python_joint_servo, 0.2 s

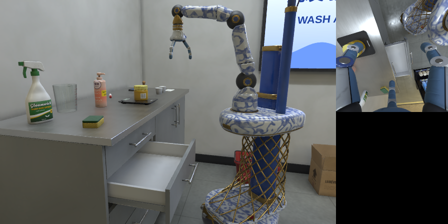R joints 38 7 -5 79 1 93 -134, 354 -271 1200, 1 -1 -100, -1 100 -1, 138, tips 0 -77 147, 66 38 147, -66 38 147. Torso joints 503. Camera 1113 963 1186, -48 -85 -22, -87 49 0
arm.servo_j([0.668, 0.122, -0.091, 1.382, 0.014, 1.626, -2.336])
arm.gripper.move(0.138)
arm.move_thumb(0.000, -0.077, 0.147)
arm.move_index(0.066, 0.038, 0.147)
arm.move_middle(-0.066, 0.038, 0.147)
torso.move(0.503)

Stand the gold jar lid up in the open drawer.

arm.servo_j([0.681, 0.217, -0.096, 1.335, 0.028, 1.553, -2.372])
arm.gripper.move(0.131)
arm.move_thumb(0.000, -0.075, 0.148)
arm.move_index(0.062, 0.036, 0.148)
arm.move_middle(-0.062, 0.036, 0.148)
